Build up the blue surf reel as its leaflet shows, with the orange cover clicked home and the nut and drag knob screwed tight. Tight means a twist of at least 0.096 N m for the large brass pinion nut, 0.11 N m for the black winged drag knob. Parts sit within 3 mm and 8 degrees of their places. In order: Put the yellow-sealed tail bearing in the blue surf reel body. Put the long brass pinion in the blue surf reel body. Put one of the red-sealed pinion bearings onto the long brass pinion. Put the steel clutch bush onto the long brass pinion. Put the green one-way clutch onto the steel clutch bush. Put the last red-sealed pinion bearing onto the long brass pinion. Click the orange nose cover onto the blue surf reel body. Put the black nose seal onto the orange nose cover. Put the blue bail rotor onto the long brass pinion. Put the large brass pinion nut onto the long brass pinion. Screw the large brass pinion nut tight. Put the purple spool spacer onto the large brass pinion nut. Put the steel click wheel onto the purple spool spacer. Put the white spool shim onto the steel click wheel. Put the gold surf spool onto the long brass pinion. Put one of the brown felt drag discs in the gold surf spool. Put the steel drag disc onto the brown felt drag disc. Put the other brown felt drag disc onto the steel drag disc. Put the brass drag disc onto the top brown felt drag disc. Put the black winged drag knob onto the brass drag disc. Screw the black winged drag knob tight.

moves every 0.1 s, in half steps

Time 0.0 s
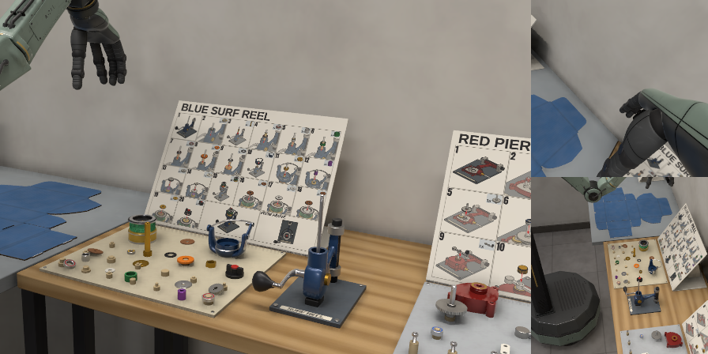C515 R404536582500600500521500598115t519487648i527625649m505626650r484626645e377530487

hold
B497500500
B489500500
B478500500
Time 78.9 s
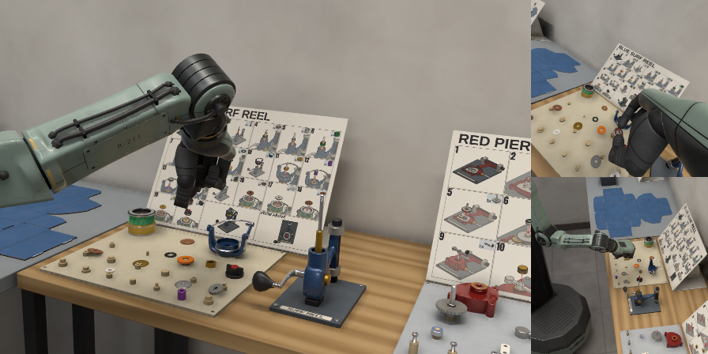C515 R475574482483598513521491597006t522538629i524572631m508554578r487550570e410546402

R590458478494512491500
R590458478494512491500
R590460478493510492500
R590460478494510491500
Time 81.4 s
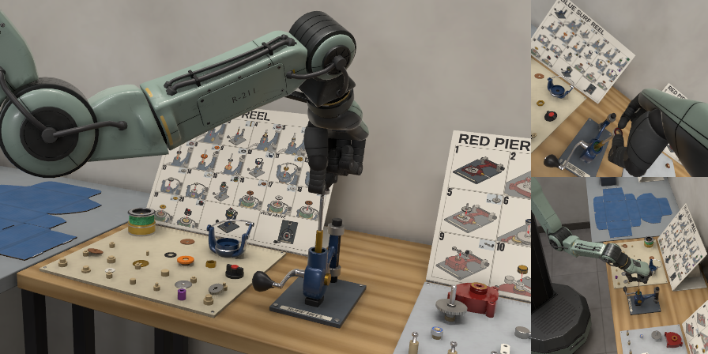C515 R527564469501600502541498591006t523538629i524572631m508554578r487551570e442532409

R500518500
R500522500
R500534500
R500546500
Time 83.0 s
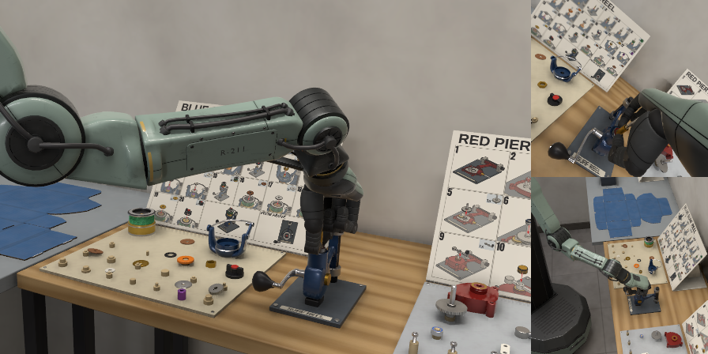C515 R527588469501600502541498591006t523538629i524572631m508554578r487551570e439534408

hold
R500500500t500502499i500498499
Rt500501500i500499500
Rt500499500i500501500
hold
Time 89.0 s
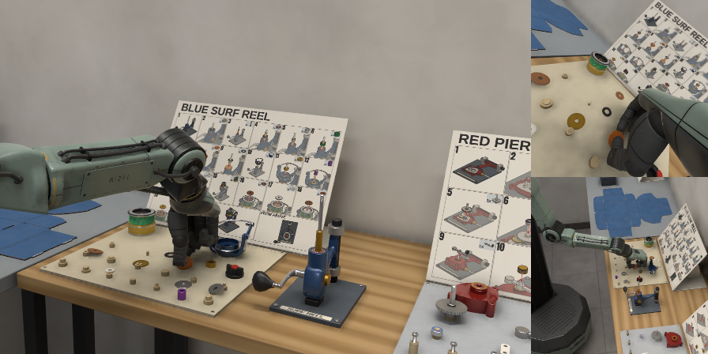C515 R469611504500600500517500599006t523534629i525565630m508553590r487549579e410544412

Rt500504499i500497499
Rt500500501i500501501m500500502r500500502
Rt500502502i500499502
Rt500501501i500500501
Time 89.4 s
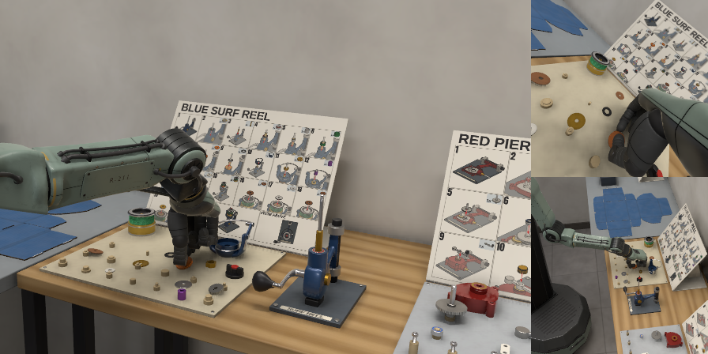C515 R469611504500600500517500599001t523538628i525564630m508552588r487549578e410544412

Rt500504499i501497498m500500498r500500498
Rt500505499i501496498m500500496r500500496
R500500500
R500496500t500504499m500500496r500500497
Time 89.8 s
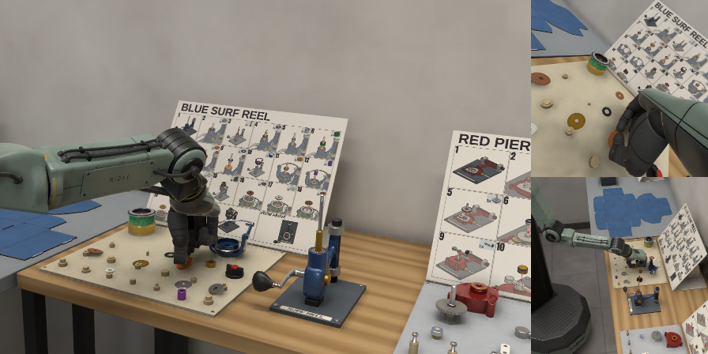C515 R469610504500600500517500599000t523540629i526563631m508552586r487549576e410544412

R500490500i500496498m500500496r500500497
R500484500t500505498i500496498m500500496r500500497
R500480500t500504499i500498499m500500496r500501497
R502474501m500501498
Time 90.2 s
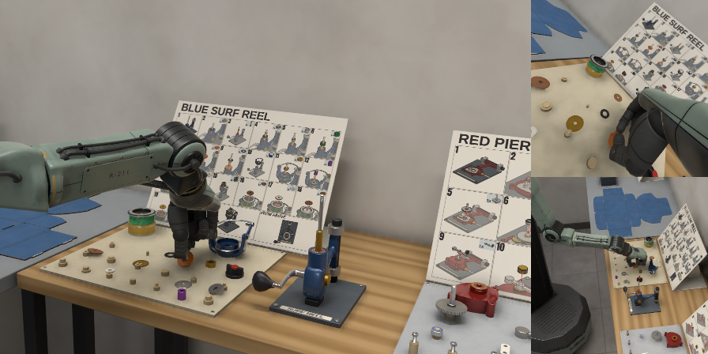C515 R469608504500600500517500599000t522540629i525561630m508552581r487549573e410545411

R500478500m500501500r500501500
Rt501503498m500500502
hold
hold
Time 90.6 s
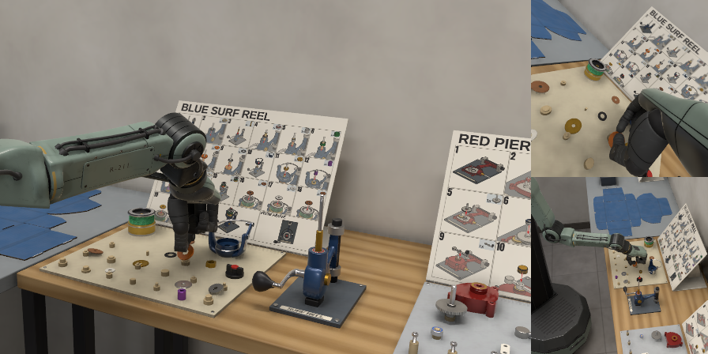C515 R469604504500600500517500599000t522540629i525561630m508553581r487550572e409545411

hold
R507500498500494500500t500502499i500499500
R512504497500490500500t500500501i500500501
R514512498500490500500t500499500i500501500
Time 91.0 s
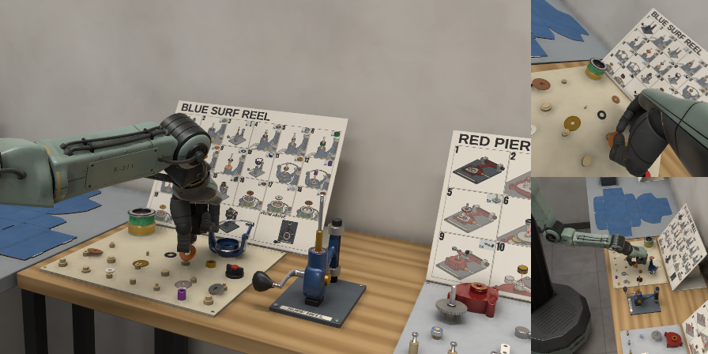C515 R470605504500600500513500599000t522540629i525562630m508553582r487550572e411544412

R511518499500492500500
R507514498t500498500i499503500m500500501r500500501
Rt500496499i499509500m500500503r500499504
Rt500493501i498512500m500499504r500499505
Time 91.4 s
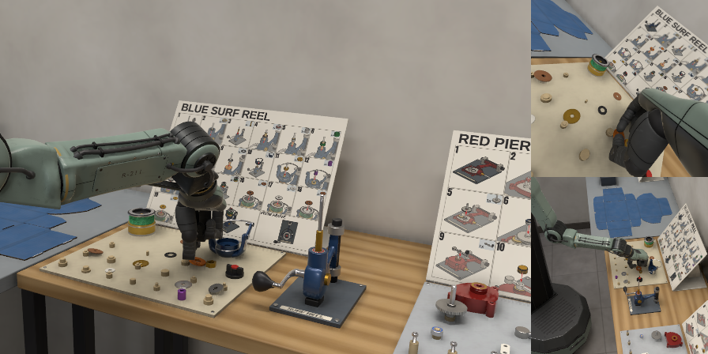C515 R472608504500600500509500600001t522538629i525565630m508553583r487550573e413543413

Rt500491501i498514500m500499504r500499505
Rt500491501i498511500m500499504r500499504
Rt500495499i499507500m500500503
Rt500499499m500501503
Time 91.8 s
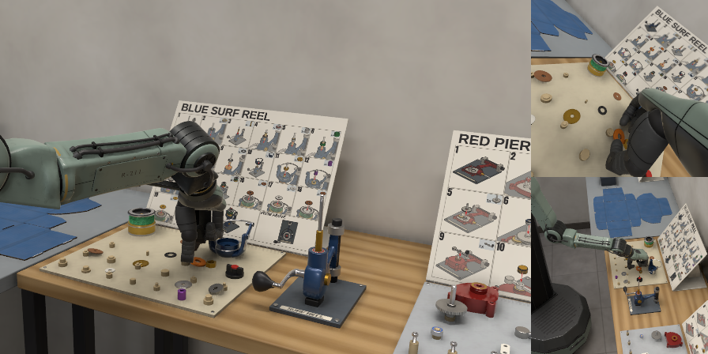C515 R472608504500600500509500600018t522528630i523580630m508551588r487548579e413543413

Rt500502499
Rt500503499
Rt500502500
hold
R500498500502496501500
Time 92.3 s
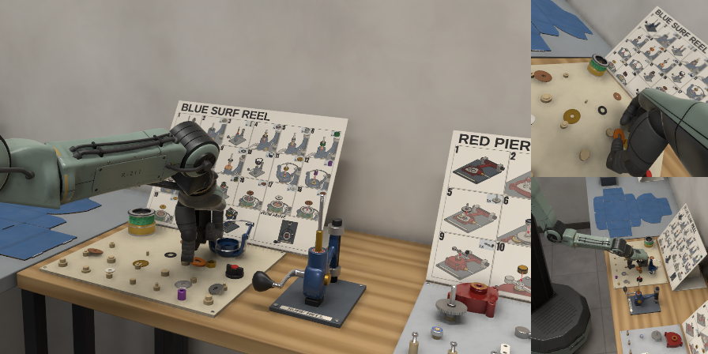C515 R472608504500600500509500600017t522531629i523581630m508552590r487548579e413543413

R503496500502490504500
R507496500502482507500
R509496502504476511500
R510494503505474514500
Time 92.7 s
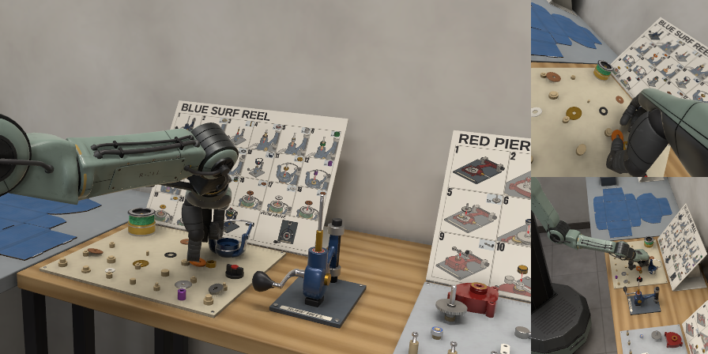C515 R473607504493600502494497600017t522531629i523581630m508552590r487548579e418541415

R512492501505472514500
R510492503506470512500
R510492503507470513500
R510494503505472514500
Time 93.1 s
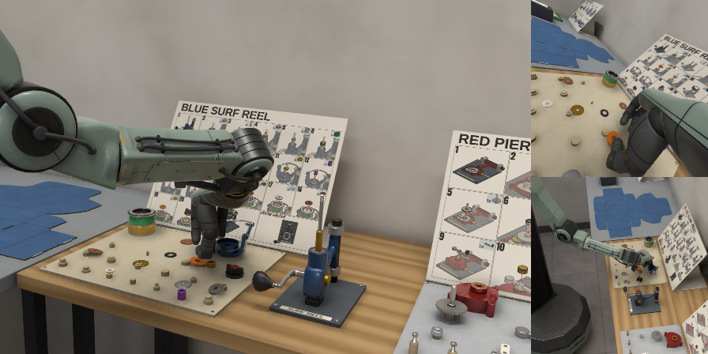C515 R474605505484599504474492596017t522531629i523581630m508552590r487548579e430534422

R510498500504474511500
R507506500504482508500
R503514502501490506500
R500510500500496503500
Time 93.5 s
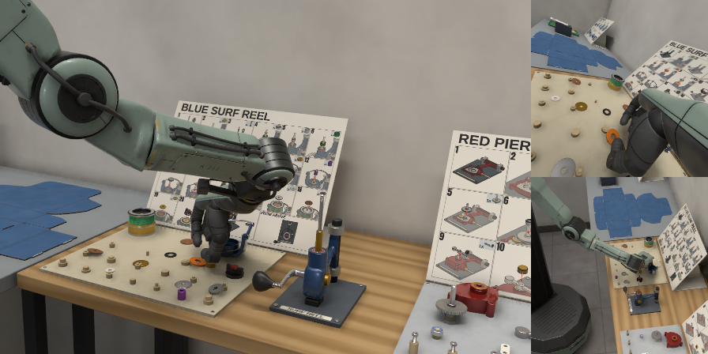C515 R475607505477597503461488591017t522531629i523581630m508552590r487548579e441525429

hold
hold
hold
hold
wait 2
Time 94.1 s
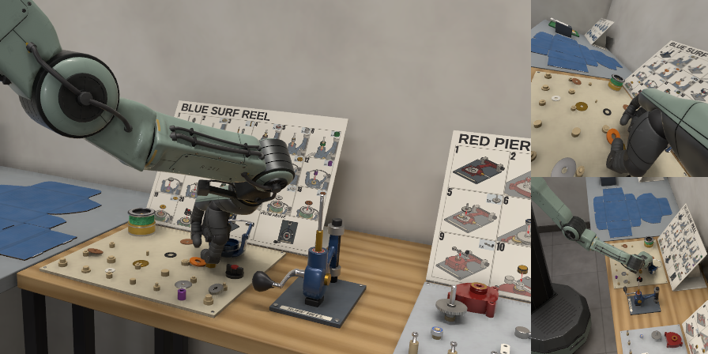C515 R475607505477597504461487591017t522531629i523581630m508552590r487548579e441525429

R499506502498498499500
R497514500
R496518502
R496518502
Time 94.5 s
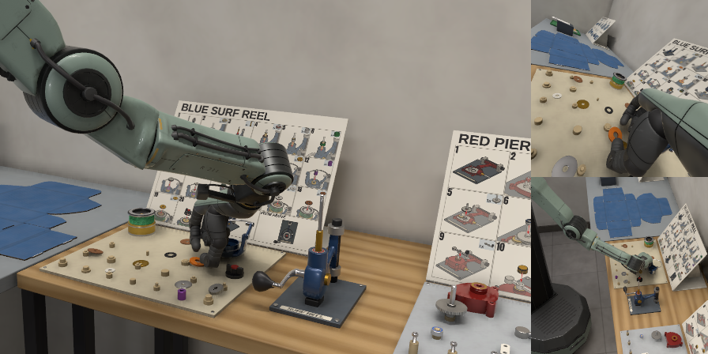C515 R475610505477597503460488591017t522531629i523581630m508552590r487548579e442523430

R497514500
R497510500
hold
R498504499497500500500
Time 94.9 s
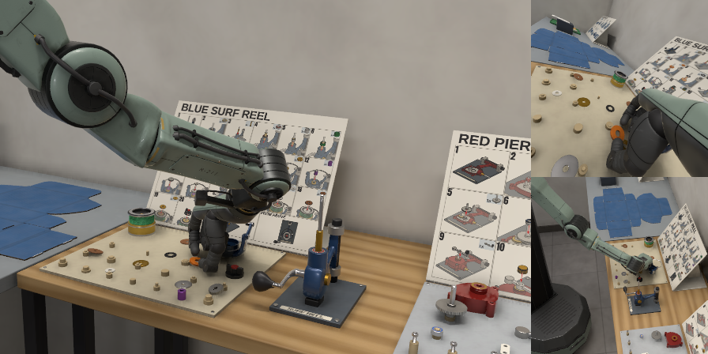C515 R474611505477597503460488591017t522531629i523581630m508552590r487548579e443522431

hold
Rt500503500i500497500
Rt500504500i500495500
Rt500504500
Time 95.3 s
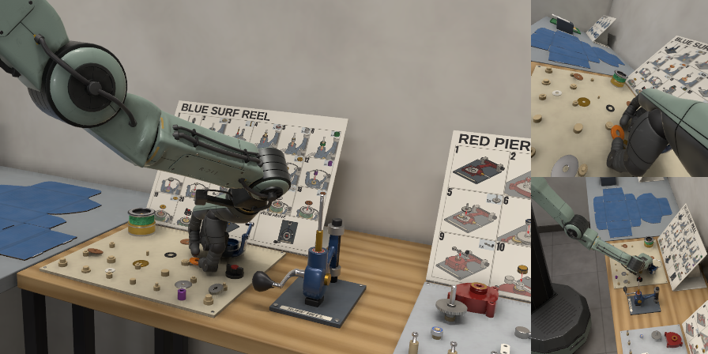C515 R474611505478597503460489591015t522532629i523580630m508552590r487548579e443522431

Rt500503500i500495500
Rt500498500i500499500
Rt500500499i500498499m500500498r500501499
Rt501501499m500499496r500500496
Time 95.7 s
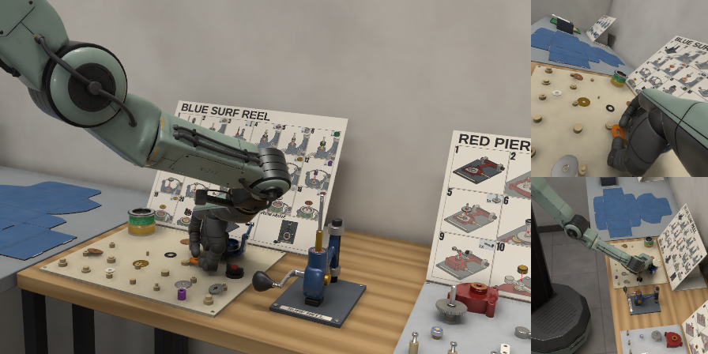C515 R474611505478597503460489591011t522534629i524576630m508552589r487548579e443522431

Rt501504499i501497499
Rm500500496r500500496
Rt500503499i500497499m500500496r500500497
Ri500498500m500500496r500500497
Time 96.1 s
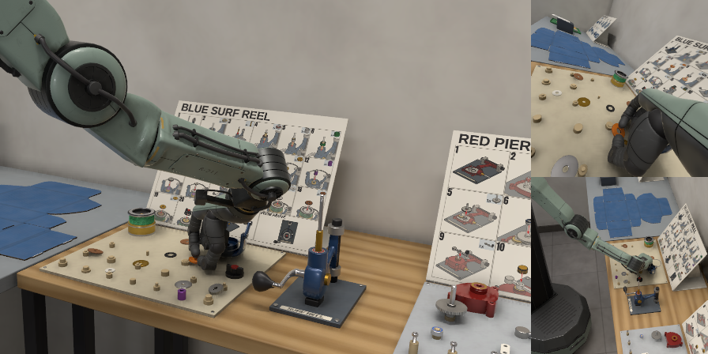C515 R474612505478597502460489591006t523537628i524573629m508552584r487549575e443522431

Rt500502500i500498500m500500496r500500497
R501500498m500500496r500501497
R501496498t500502500i500498500m500501497r500501497
R498490499r500501498
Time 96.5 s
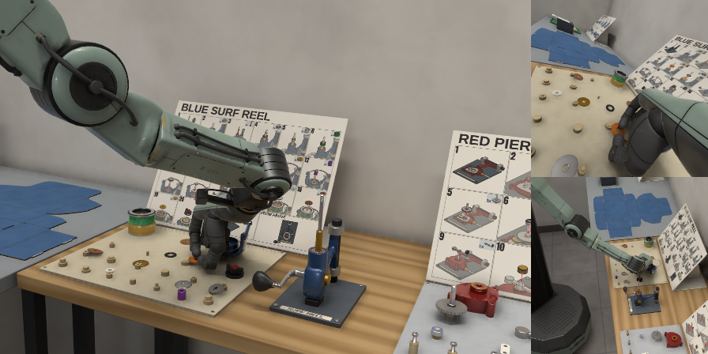C515 R475611505477597502460489591003t523539628i524571629m508552579r487549571e443522431

R498484499t500502499i500498500m500501499r500501498
R498478499t500502499i500498500
R500474500t500500501i500501501m500500511r500499510
R500480500t499503502i500498502
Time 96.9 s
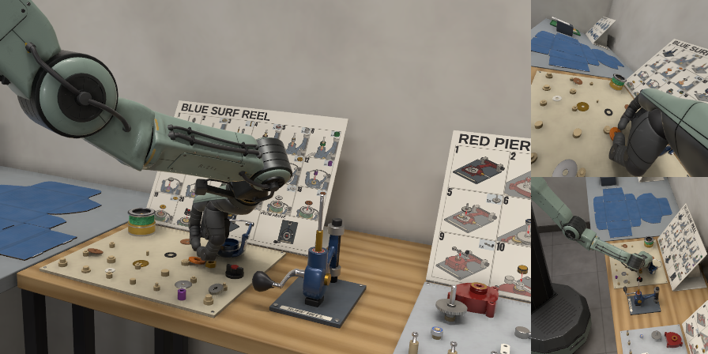C515 R474607505477597502460489591001t523541627i525569629m508553580r487550571e440525429

R500490500t499504501i500497501
Rt499505501i500496501
Rt500505500i500495500
Rt500504500
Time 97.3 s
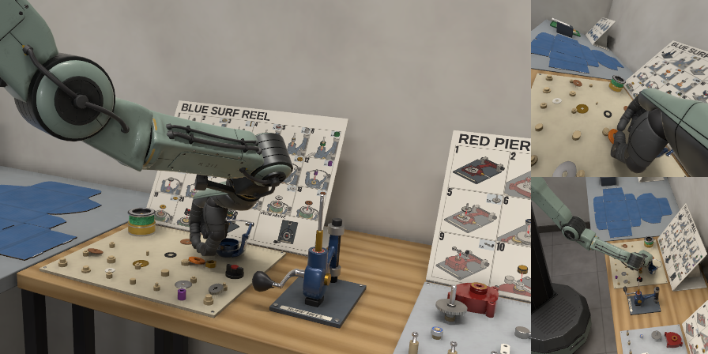C515 R474606505477597502460489591000t522545629i525566631m508553589r487549580e440526429

R500498500501502498500t500496500i499506500
R499500502500504497500t501491500i499511499
R497500500496504495500t500488501i498513499
R499500502498504493500t500488501i498511499
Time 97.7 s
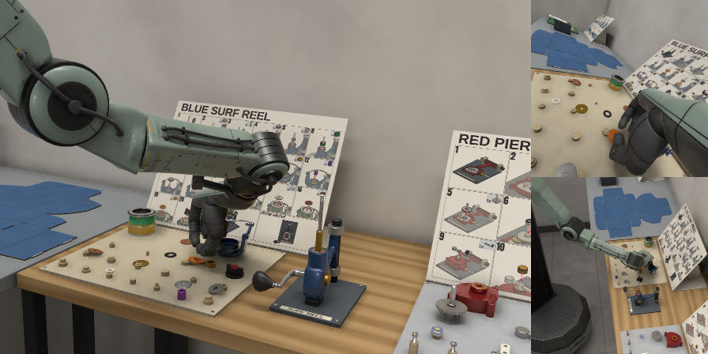C515 R474606505479598502462490592003t522541629i524572630m508553589r487549580e438528427

R499500502498506493500t500492501i499507500
R499502502498506493500t500496499
R499500502498506493500
R497502500496506495500t500500499
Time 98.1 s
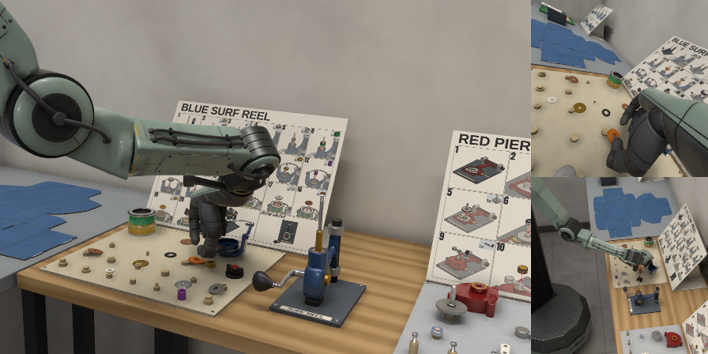C515 R474606505485599500466494594016t522531629i523581630m508553589r487549580e433531426

R498500503496506495500
R498500503498506493500
R499502502498504493500
R499500502498504493500
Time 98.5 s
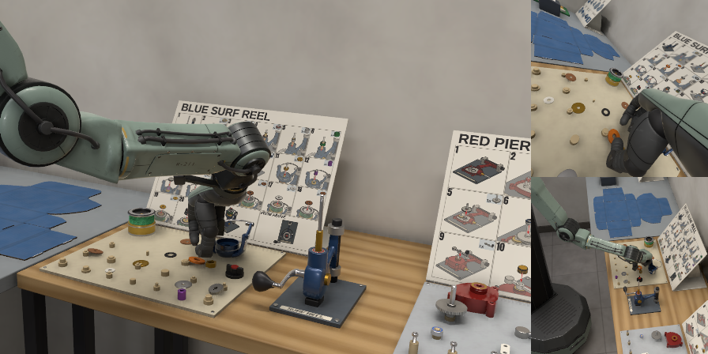C515 R474606506489599499470498595016t522532629i523581630m508553589r487549580e430533424

R499500502498506493500
R497502500496506495500
R499500502496506495500
R499500502498506493500
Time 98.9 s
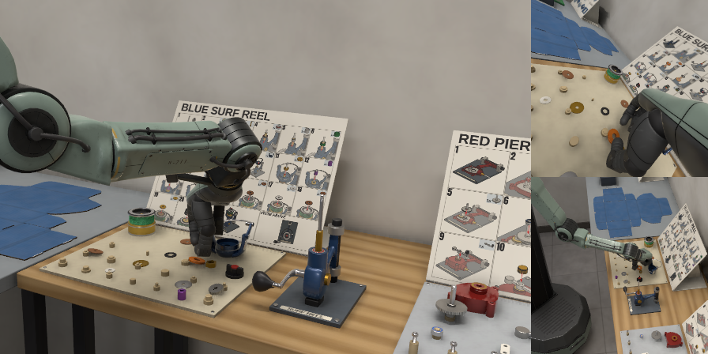C515 R474606506494600497474501597016t522532629i523581630m508553589r487549580e427535423

R499502502498504493500
R497502500498504493500
R499500502498506493500
R498500503498506493500
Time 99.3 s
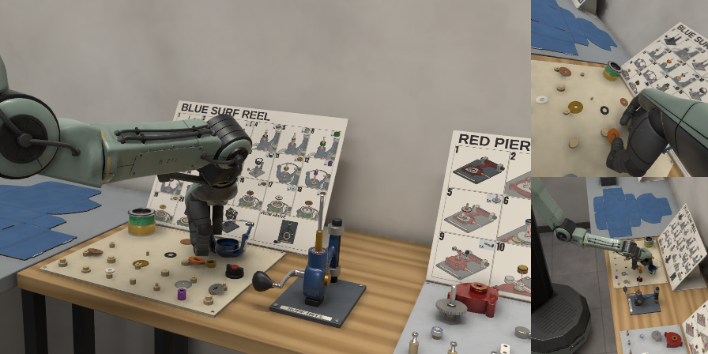C515 R474606506499600495478504597016t522532629i523581630m508553589r487549580e424537422

R498500503496506495500
R499502502496506495500
R499500502498504493500
R497500500498504493500
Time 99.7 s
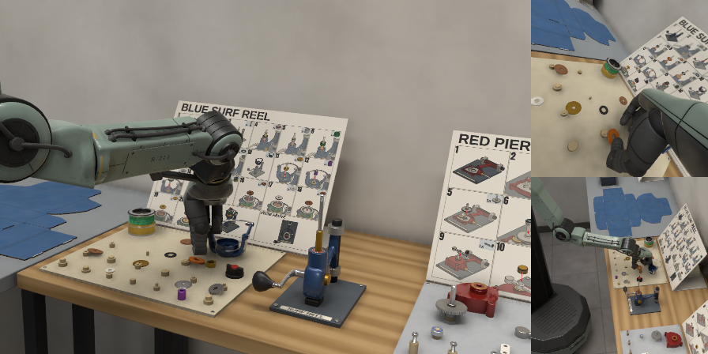C515 R474606507502600493482507598016t522532629i523581630m508553589r487549580e421538422

R499500502498504496500
hold
hold
hold
hold
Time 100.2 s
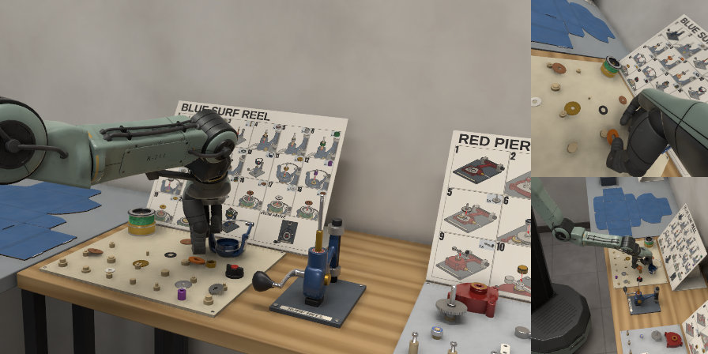C515 R473606507505600492484509598016t522532629i523581630m508553589r487549580e420538422

hold
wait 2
R500508497498500499500
R500516497
R500520497
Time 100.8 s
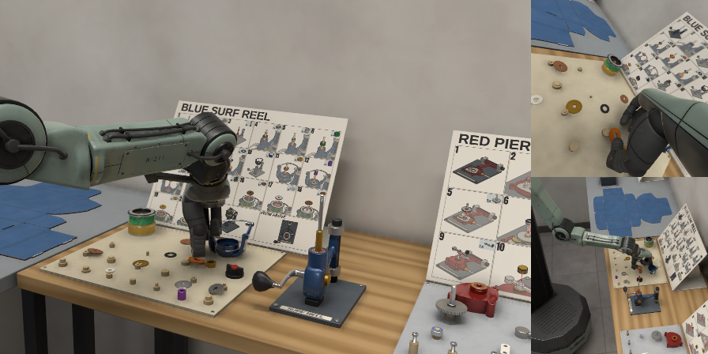C515 R473608506505599491484510598016t522532629i523581630m508553589r487549580e420538422

R501518498
R501516498
R501510498
hold
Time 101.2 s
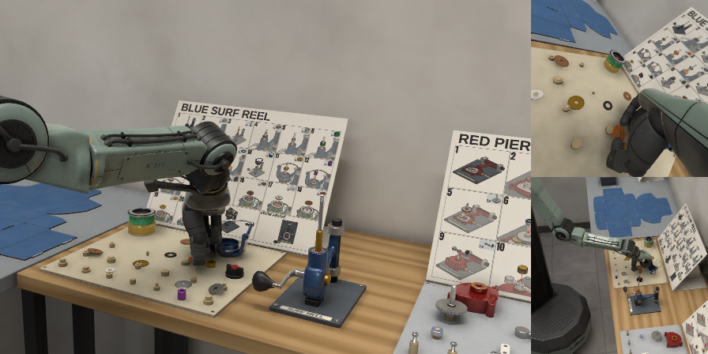C515 R474612506505599491484510598016t522532629i523581630m508553589r487549580e421538422

hold
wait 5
Rt500503500i500497500
Rt500505500i501495500
hold
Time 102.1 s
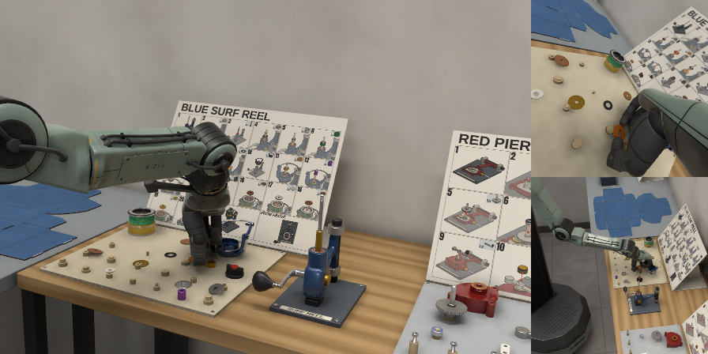C515 R474612506505599491484510598013t522533629i523579630m508553589r487549580e421538422

Rt500499500i500499500
R500502500t500501499i500498499m500500499r500500498
Rt500503498i500497498m500499496r500500496
Ri501496499
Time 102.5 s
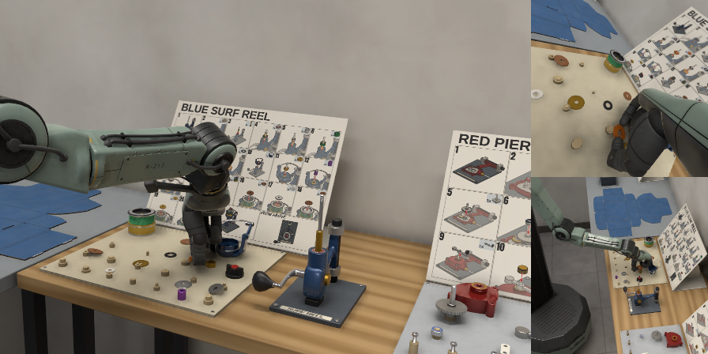C515 R474612506505599491484510598013t522533629i523578630m508552587r487549577e421538422

Rt501504499m500500496r500500496
Rm500500496r500500497
Rm500500496r500500497
Rm500500496r500500497
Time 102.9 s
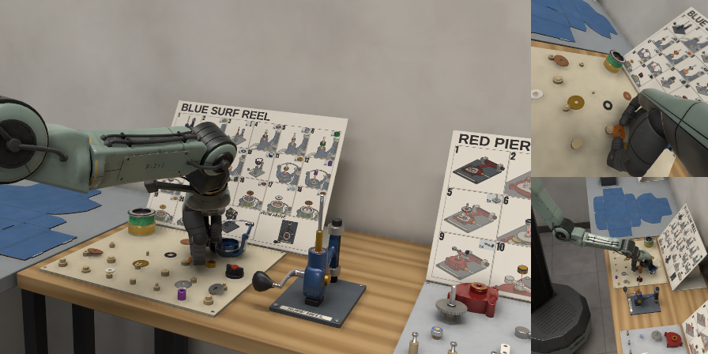C515 R474612506505599491484509598013t522533629i524578630m508552582r487549573e421538422

hold
Ri500497499m500501497r500501497
R498500499
R498498499
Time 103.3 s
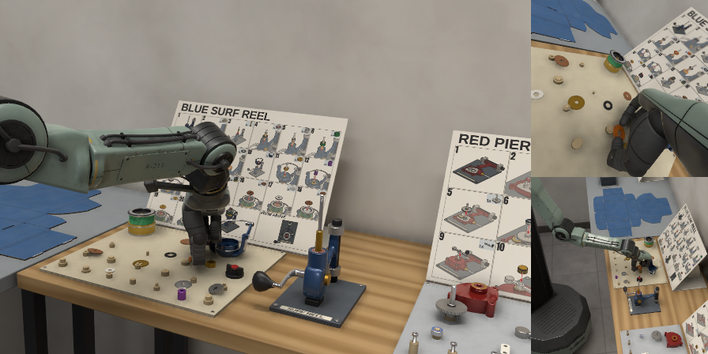C515 R473612506505599491484510598013t522533629i523578630m508553579r487550570e421538422

R500496500
R499494502
R500488503
R499486502
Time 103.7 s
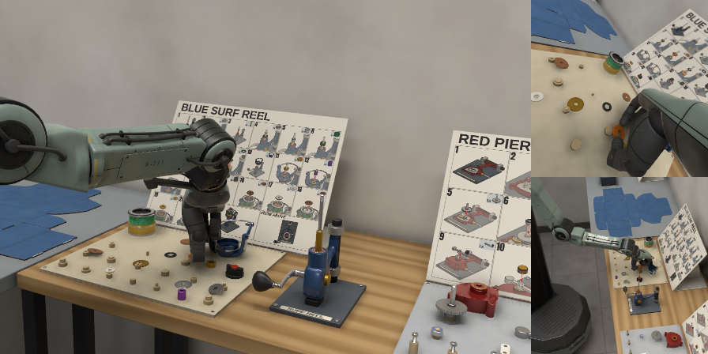C515 R473610506505599491484510598013t522533629i523578631m508553579r487550570e420538421

R499484502
R499484502
R502482501
R500486500
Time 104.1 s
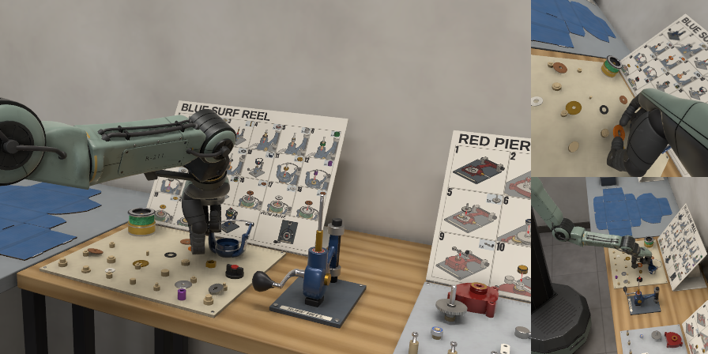C515 R473606506505599491484509598013t522533629i523578631m508553579r487550570e420539421

R500492500
hold
hold
hold
R508484493501504498500
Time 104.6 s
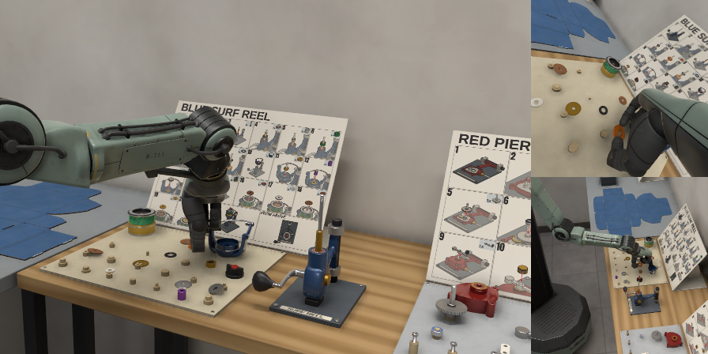C515 R473606506505599491484510598013t522533629i523578631m508553579r487550570e420539421

R518466486501506498500
R533448477502510501500
R546432467503516502500
R556426460506520502500
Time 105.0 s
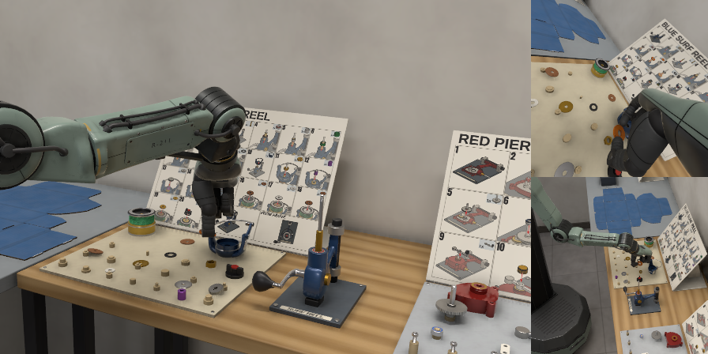C515 R480594502505600493493507599013t522533629i523578631m508553579r487550570e421539418

R561426456506522502500
R564426453505524504500
R565428451505524504500
R568428451504524501500
